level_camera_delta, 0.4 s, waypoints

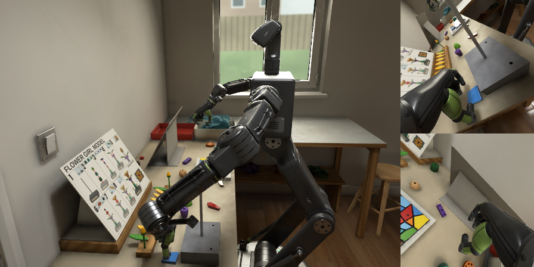R 2 471 1596, -1 100 0, -100 -1 -9, 21, tips 16 21 107, 17 72 108, 6 43 74, -10 40 66, -22 39 60. L -110 626 739, 0 100 0, -8 0 -100, 31, tips 16 -15 107, 16 -79 108, 7 -43 74, -10 -41 66, -22 -39 59. Base. Camera 1438, -1 31 95, 100 2 0

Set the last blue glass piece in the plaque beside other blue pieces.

R500500500500500500499t500500500i500500500m500500499r500500500l501500499 L501540502500499499501t500500500i500500500m500499500r500500500l500500500 B500500500
